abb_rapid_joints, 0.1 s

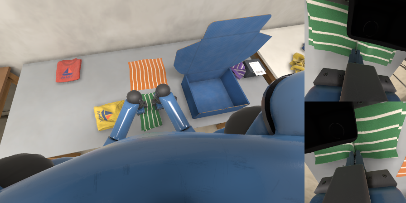R joints -17 -7 112 6 -103 -74, 372 -104 815, -1 10 -99, 100 5 0, 8. L joints -34 -1 106 5 -101 -52, 366 -1 815, 0 -10 -99, -100 -5 0, 2. Torso joints 692. Base. Camera 87 -12 1594, 39 -8 -92, -20 -98 0
T_ROB_R: MoveAbsJ [-16.9,-7.2,111.9,5.8,-103.4,-74.5], vmax, fine, tool0;
T_ROB_R: g_MoveTo 8.0;
T_ROB_L: MoveAbsJ [-34.1,-1.3,105.9,4.8,-101.3,-51.8], vmax, fine, tool0;
T_ROB_L: g_MoveTo 2.3;
Set_torso [692.2];
Set_base [0.0,0.0,0.0];

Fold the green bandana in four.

T_ROB_R: MoveAbsJ [-16.9,-7.3,111.6,5.8,-103.1,-74.5], vmax, fine, tool0;
T_ROB_R: g_MoveTo 45.0;
T_ROB_L: MoveAbsJ [-33.8,-1.4,105.7,5.3,-100.8,-52.1], vmax, fine, tool0;
T_ROB_L: g_MoveTo 42.3;
Set_base [0.0,-0.2,0.0];
